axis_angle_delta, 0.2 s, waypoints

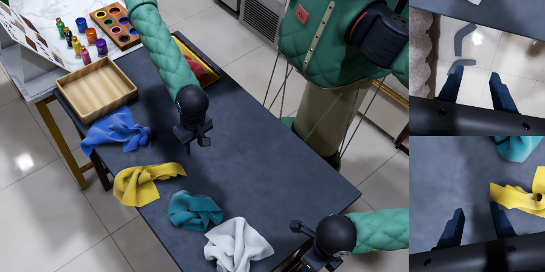R 679 130 132, 0 0 -100, 99 12 0, 41. L 589 600 107, 0 0 -100, -99 -12 0, 42. Base. Camera 992 711 1104, -30 -50 -81, -86 51 0

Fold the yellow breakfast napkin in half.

right position: 0.1 0.1 -0.2; rotation: -0.05 0.05 1.00 1.5
left position: 0.1 0.1 -0.1
base: 0.0 0.0 0.0
